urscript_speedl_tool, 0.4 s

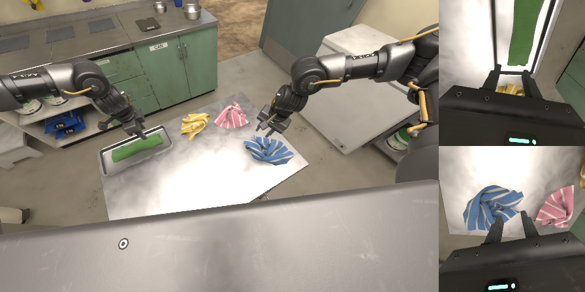R 192 541 384, -14 98 10, -82 -18 55, 38. L -330 558 390, 5 99 10, -37 -8 93, 45. Base. Head -7 60. Camera 1535, 1 87 50, 100 -1 0

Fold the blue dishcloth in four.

speedl(in_tool([-0.026, 0.013, 0.032, 0.13, 0.04, -0.52]), a=5) # right
rq_move(168) # right
speedl(in_tool([-0.085, -0.036, 0.004, 0.02, -0.03, 0.27]), a=5) # left
rq_move(157) # left
set_base([0.000, 0.000, 0.000])
set_head([0.00, 0.00])
